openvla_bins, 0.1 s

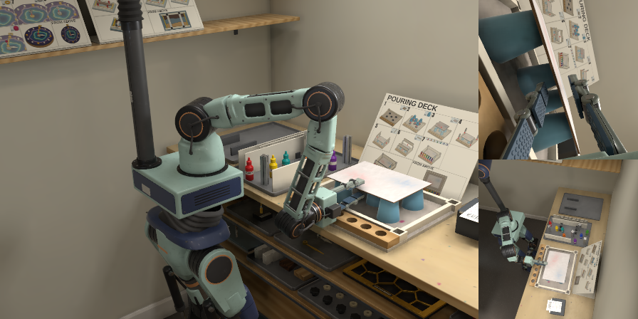R 357 92 1624, 78 -30 56, -6 -91 -40, 36. Base. Camera 1647, -4 -93 -37

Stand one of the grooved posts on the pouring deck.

124 129 125 128 128 128 67 128 128 128
